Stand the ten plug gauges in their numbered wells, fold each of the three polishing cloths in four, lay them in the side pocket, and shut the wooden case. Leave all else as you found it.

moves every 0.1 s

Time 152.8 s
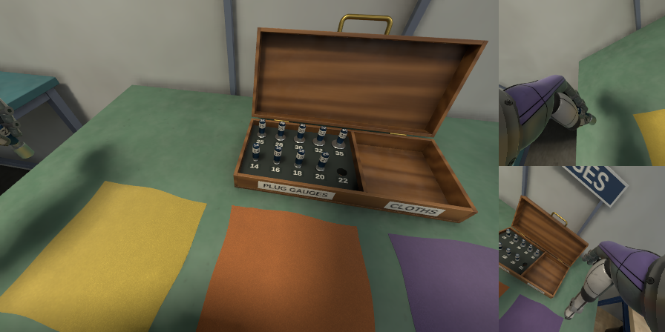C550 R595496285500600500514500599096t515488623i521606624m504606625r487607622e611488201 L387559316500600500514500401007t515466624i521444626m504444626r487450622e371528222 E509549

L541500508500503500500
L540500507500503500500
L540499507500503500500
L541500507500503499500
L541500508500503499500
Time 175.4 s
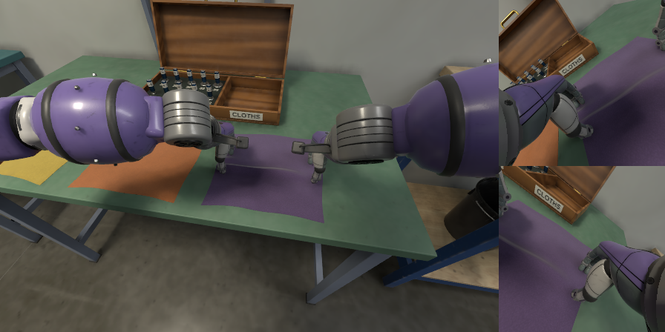C550 R535593327500600501514499599042t515519624i521575626m504576625r488576622e595514272 L482593334500600501486501401048t515486624i521423625m504423625r487424622e404539290 E509549

Lt500501500
hold
Lt500499500
R500502500 L500502500
R500503500t500500501 L500503500t500498500
Rt500499501 Lt500497500
Rt500501501i500497500m500498500r500497500
Rt500504500i500494500m500495500r500495500 Lt501496500m500501500
Ri500494500m500495500r500495500
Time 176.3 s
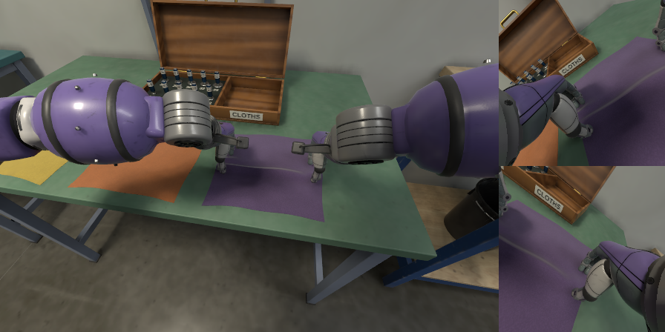C550 R535593327500600501514499599038t515520624i521573626m504574625r488573622e595514272 L482593334500600501486501401046t515485624i521424625m504424625r487424622e404539290 E509549

Rt500505500i500494500m500495500r500495500 Lt501496500
Ri500493500m500495500r500495500 Lt501496500
Rt500504500i500493500m500495500r500495500 L500504501
Rt500505500i500493500m500495500r500495500
R501502501t500505500i500493500m500495500r500495500 L500503500t501496501
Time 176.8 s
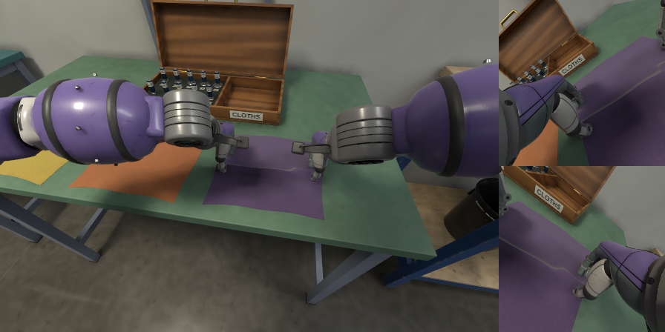C550 R535593327500600501514499599026t515524624i521564626m504566625r488566622e595514272 L482593334500600501486501401044t515483624i521424625m504424625r487424622e404539290 E509549

Rt500505500i500493500m500495500r500495500
R500503501t500505500i500493499m500495500r500495500
R500503500t500505500i500493499m500495500r500495500
Rt500506500i500493500m500495500r500494500
Rt500506500m500495500r500494500 L500503501
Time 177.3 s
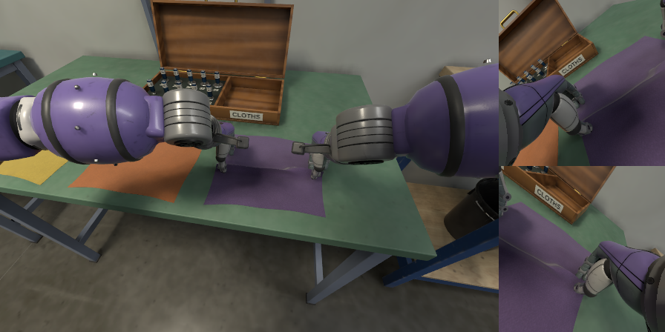C550 R535593327500600501514499599009t515531625i521552625m504558626r488557622e595514272 L482593334500600501486501401043t515482625i521424625m504425625r487424622e404539290 E509549

Rt500506500i500495499m500495500r500494500
Rt500506500i500496499m500494500r500494500 Lt501498499
Rt501507499m500494499r500494500
Rt501508499m500494499
Rt501508498i499496499m500498499 Lt501499500
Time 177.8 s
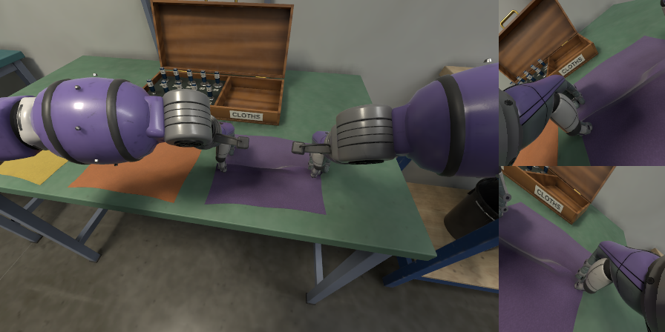C550 R535593327500600501514499599000t515536625i521550625m504550626r488548622e595514272 L482593334500600501486501401042t515481624i521424625m504425625r487424622e404539290 E509549

Rt502521493i498489496m500495498 L500503501t501500500
Rt504531486i498482492m501492495
Rt504535483i498480490m501491494
Rm501491495 Lt501500500
Rt504533484
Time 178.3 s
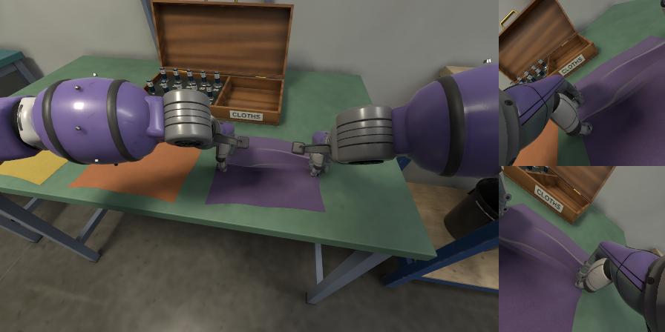C550 R535593327500600501514499599000t515538625i521550626m504549624r488548622e595514272 L482593334500600501486501401042t515481624i521424625m504425625r487424622e404539290 E509549

Rr500499500 Lm500499500
Lt501501500
L499504500
hold
L500503500
Lt501501501
hold
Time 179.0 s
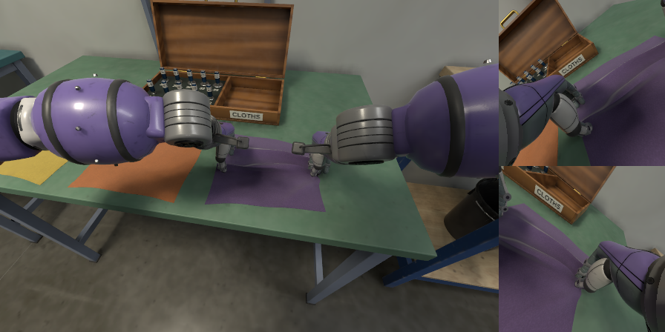C550 R535593327500600501513499599000t516539625i522550626m504548625r488547622e595514272 L482593334500600501486501401043t515481624i521424625m504424625r487424622e404539290 E509549

Lm499500501
hold
Lt501502501
hold
Lm501500499
hold
Lt501503500
R500503501
hold
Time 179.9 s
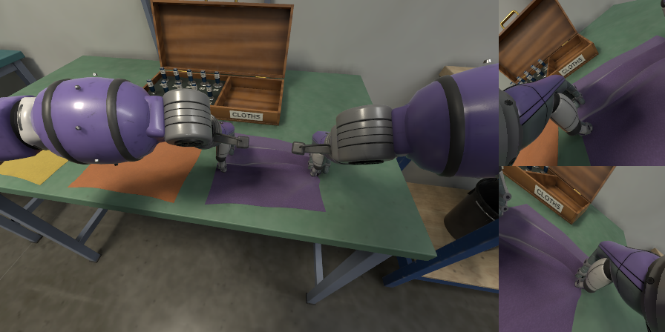C550 R535593327500600501514499599000t516539625i522550626m504548625r488547622e595514272 L482593334500600501486501401043t515481625i521424625m504424625r487424622e404539290 E509549

L499503500
R500503500 Lt501503500
hold
L500503500
hold
hold
hold
hold
Lt500502500
hold
hold
hold
hold
hold
R500502500
hold
R500503500
hold
hold
hold
Lt499501500
hold
hold
hold
Lt500501501
L500503500
hold
L499504500
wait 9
Lt500502499
hold
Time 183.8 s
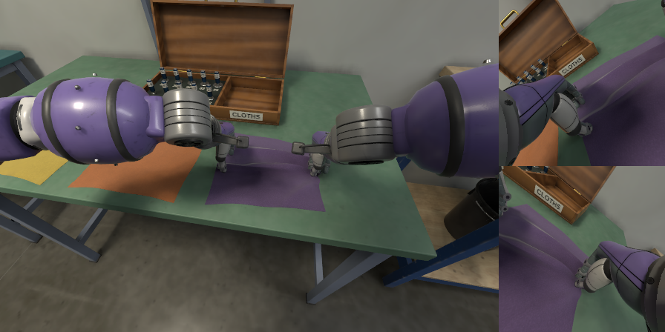C550 R535593327500600501514498599000t516539625i522550626m504548625r488547622e595514272 L482593334501600501486501401043t515482624i521424625m504424625r487424622e404539290 E509549

hold
L500503500
Lt500501501
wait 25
Lt501501501
hold
hold
hold
hold
hold
Lt501501500
hold
hold
hold
hold
hold
hold
Lt501501499
hold
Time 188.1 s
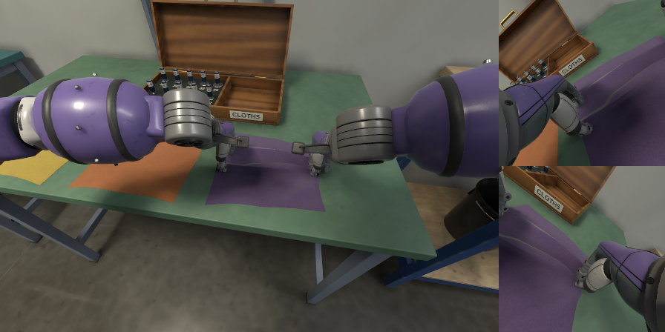C550 R535593327500600501514498599000t516539625i522550626m504548625r488547622e595514272 L482593334500600501486501401043t515482624i521424625m504424625r487424622e404539290 E509549

hold
hold
hold
Lt501501501
hold
hold
hold
L499502500
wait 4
Lt500501501
hold
hold
L500503500
hold
Lt499502500
hold
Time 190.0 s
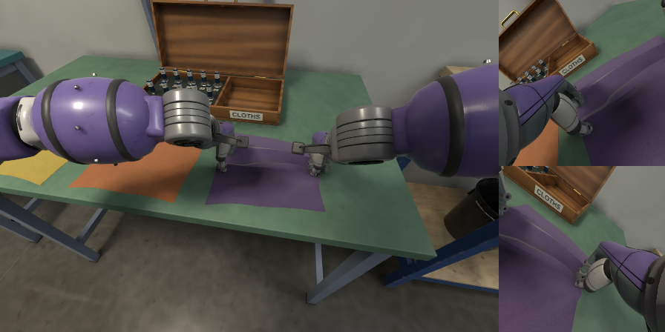C550 R535593327500600501514499599000t516539625i522550626m504548625r488547622e595514272 L482593334501600501486501401043t515482625i521424625m504424625r487424622e404539290 E509549

hold
Lt500502499
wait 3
L500501500r500499500
L500499500t500505500i500497500m500496500r500496500
Lt500507500i500496500r500495500
Lt500504500m500496500
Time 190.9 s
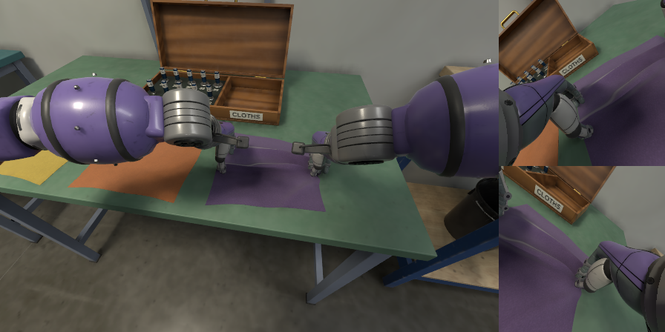C550 R535593327500600501513499599000t516539625i522550626m504548625r488547622e595514272 L482593334500600501486501401052t515487624i521421625m504421625r487420622e404539290 E509549

hold
Lt500499500
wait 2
L500501500
L500502500
L500503501
L500504501
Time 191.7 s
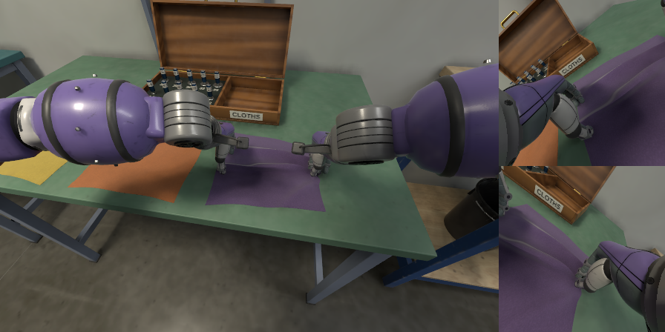C550 R535593327500600501514499599000t516539625i522550626m504548625r488547622e595514272 L482593334501600501486502401053t515488624i521420625m504420625r487419622e404539290 E509549

Lt500499501
hold
Lt500494500i500505500m500504500r500505500
Lt500495500
Li500505500m500504500r500505500
Lt501495500i500505500m500504500r500505500
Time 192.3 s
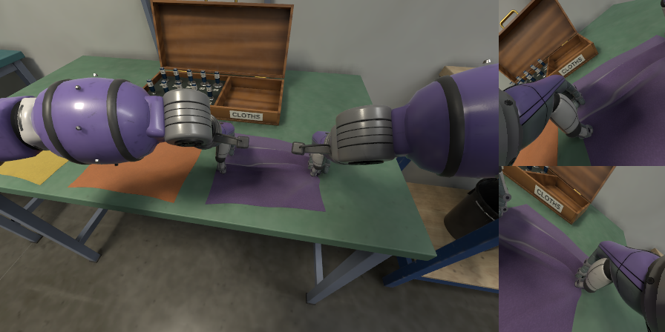C550 R535593327500600502514498599000t516539625i522550626m504548625r488547622e595514272 L482593334501600501486501401046t514486624i521425625m504424625r487424622e404539290 E509549

L499503500m500504500r500505500
Li500504500m500504500r500505500
Lt500495500i500504500m500504500r500505500
Li500504500m500504500r500505500
Lt500495500i500504500m500504500r500505500
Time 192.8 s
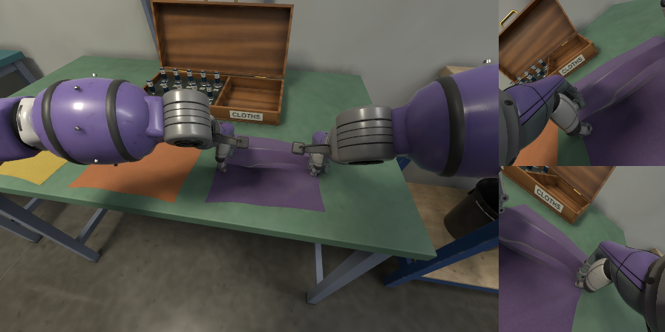C550 R535593327500600501514498599000t516539625i522550626m504548625r488547622e595514272 L482593334501600501486501401036t515482624i521431625m504430625r487432622e404539290 E509549

Lt500495500i500504500m500504500r500505500
Lt500495500i500504500m500504500r500505500
L500504501t501495500i500504500m500504500r500505500
Lt501495500i500504500m500504500r500505500
Lt501495500i500505500m500504500r500505500
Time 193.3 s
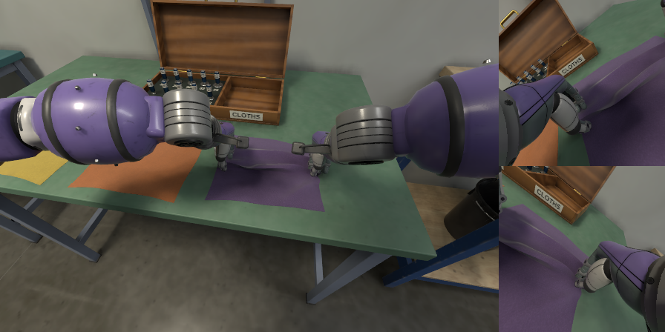C550 R535593327500600502514498599000t516539625i522550626m504548625r488547622e595514272 L482593334501600501486501401025t515477624i521438625m504437625r487440622e404539290 E509549

L499503500t501494500i500505500m500504500r500505500
Lt500494500i500505500m500504500r500506500
L500503501t500494500i500505500m500504500r500506500
Lt500494500i500505500m500504500r500506500
Lt500494500i500506500m500504501r500506500
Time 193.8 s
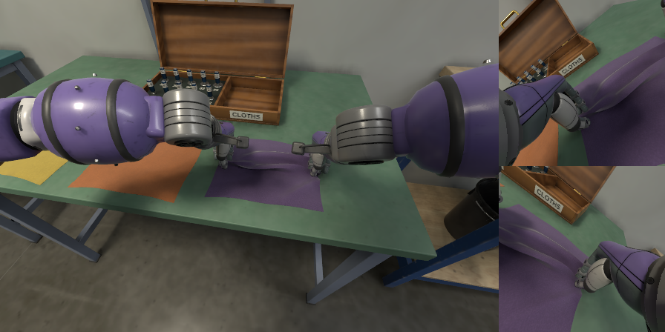C550 R535593327500600501514498599000t516539625i522550626m504548625r488547622e595514272 L482593334501600501486501401011t515470625i521445626m504443625r487449622e404539290 E509549

Lt500493500i500506500m499504501
Lt500493500i500506499m499505500
Lt500493500i500506499m500506500
Lt500492500m500506500
Lt500497499m500507499
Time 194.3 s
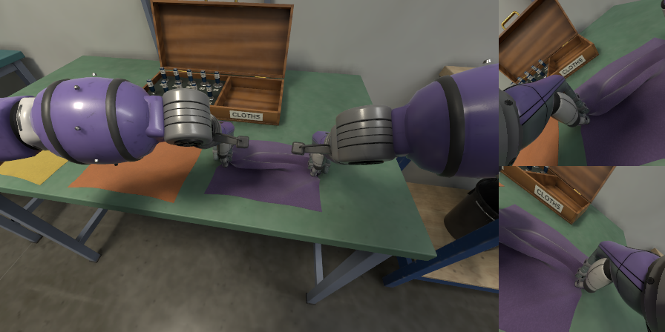C550 R535593327500600501514498599000t516539625i522550626m504548625r488547622e595514272 L482593334501600502486502401002t515466626i521451625m504448627r487453622e404539290 E509549

Lt501483495i499508497m501506497
Lt503470488i498515493m501509495
L499504499t504461483i497519491m501511494
Lm501511494
L499504500
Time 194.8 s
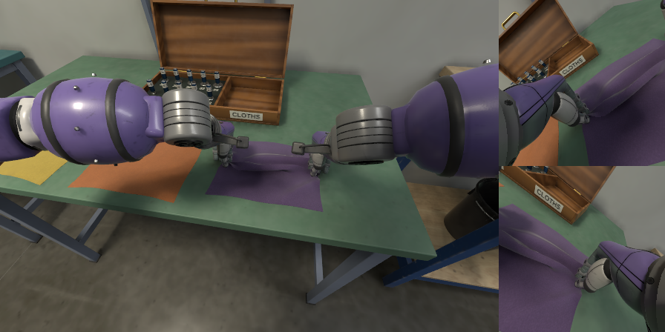C550 R535593327500600501514498599000t516539625i522550626m504548625r488547622e595514272 L482593334501600502486502401000t515465626i522451625m502451626r487453622e404539290 E509549

hold
Lm502511494
Lt504462482
hold
hold
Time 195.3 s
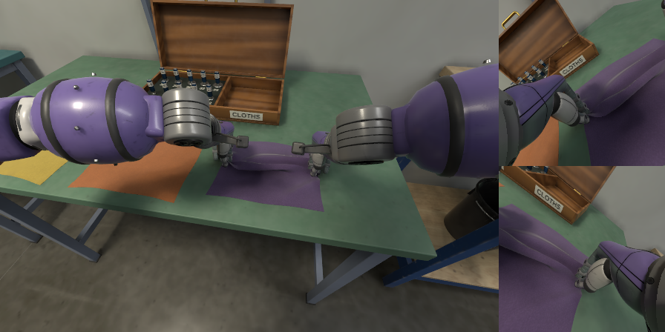C550 R535593327500600501513498599000t516539625i522550626m504548625r488547622e595514272 L482593334501600502486502401000t515465626i522452625m504451626r487453622e404539290 E509549

hold
hold
hold
hold
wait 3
R500501500 L500502499
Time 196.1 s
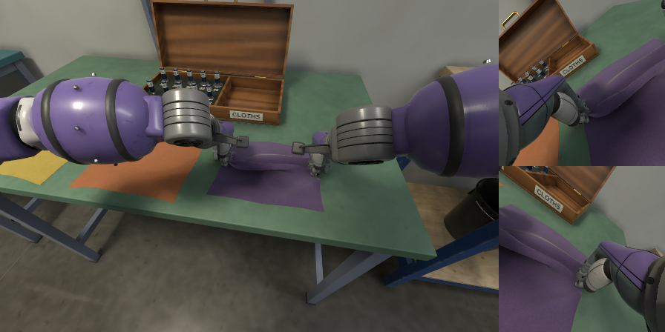C550 R535593327500600501513498599000t516539625i522550626m504548625r488547622e595514272 L482593334501600502486502401000t514465626i522452625m504450626r487453622e404539290 E509549

R500499500 L500500499
R500495500 L500496500
R500491500 L499492500
R500487501 L500488500
R500484500 L500484500
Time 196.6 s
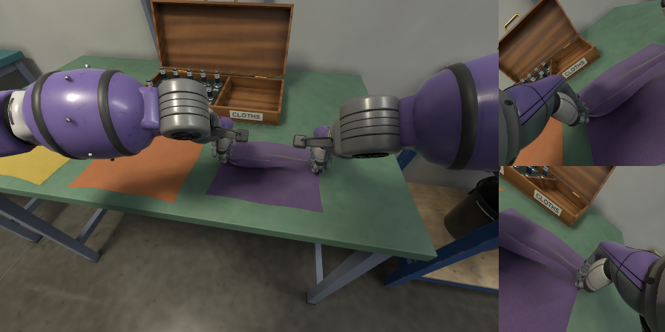C550 R535589326500600501514499599000t516539625i522550626m504548624r488547622e595512271 L482588334500600502486502401000t514465626i522452625m504451626r487453622e404538289 E509549

R500481499 L500482499
R500478499 L500480498
R500478498e504490493 L500478498
R500478497 L500477497
R500477496 L500477497
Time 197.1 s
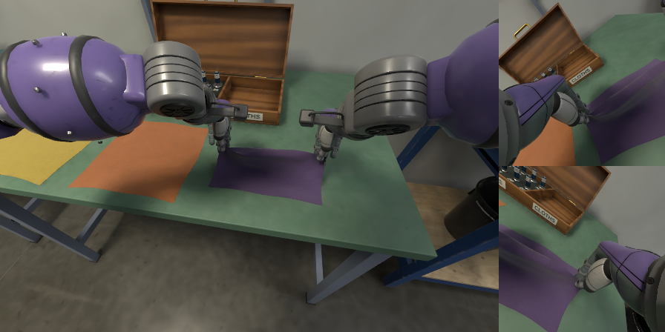C550 R535577325500600501514499599000t516539625i522550626m504548624r488547622e596506268 L481577332501600502486502401000t514465626i522452625m504451626r487453622e403533290 E509549

R499477496 L499478496e499487500
R499478495 L499478495e500485500
R499478495 L499478495
R500480496 L500481496
R500482496 L500483496
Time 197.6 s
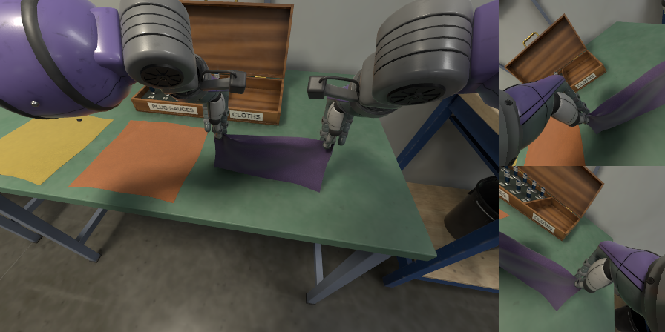C550 R535567323500600501514499599000t516539625i522550626m504548624r488547622e597499264 L481567330501600502486502401000t514465626i522452625m504451626r487453622e403527290 E509549

R499485497 L500485496
R499488497 L500487497
R500491498 L499491498
R500493499e502500498 L500493499
R500495499
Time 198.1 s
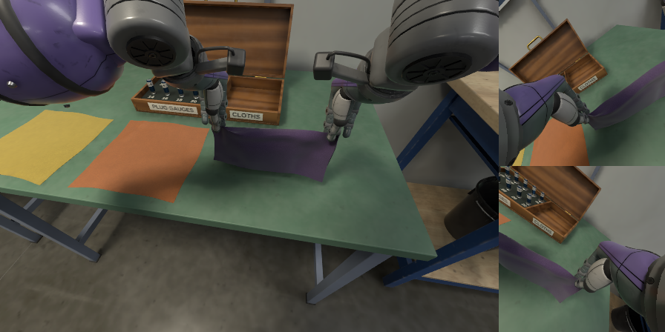C550 R535560322500600501513499599000t516539625i522550626m504548624r488547622e597496262 L481560329500600501486502401000t514465626i522452625m504451626r487453622e403524290 E509549

L500498500
hold
hold
hold
hold
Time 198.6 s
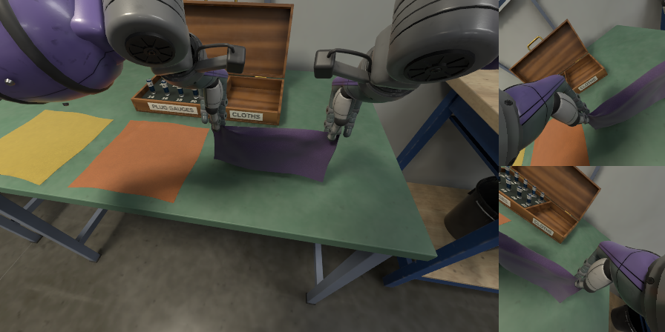C550 R535560321500600501514499599000t516539625i522550626m504548624r488547622e597496262 L481560329500600501486501401000t514465626i522452625m504451626r487453622e403524289 E509549

hold
hold
hold
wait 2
R500502501 L500503500
R500505501 L500505501
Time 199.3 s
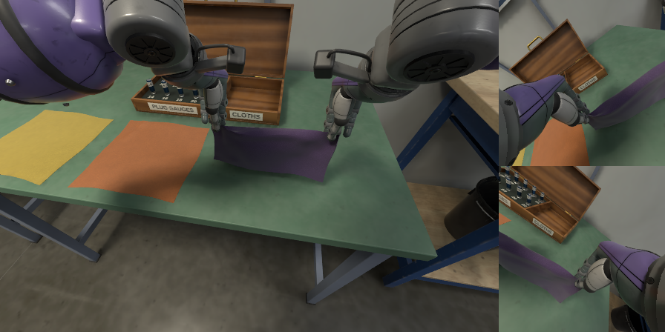C550 R535560322500600501513499599000t516539625i522550626m504548624r488547622e597497262 L481561329500600501486501401000t514465626i522452625m504451626r487453622e403524290 E509549

R500509501 L500508502
R500511502 L500511502
R501514505 L501514504
R501515508 L501515507
R502514510 L502514510
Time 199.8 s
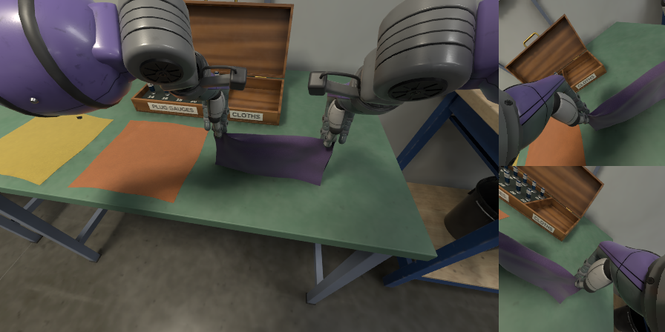C550 R535566324501600501513499599000t516539625i522550626m504548624r488547622e597499264 L481567331500600501486501401000t514465626i522452625m504451626r487453622e403527290 E509549

R502514512 L502514512
R502513513 L502513514
R502513513 L502512514e503503502
R502512514e498510507 L502512513
R502512514 L502512513
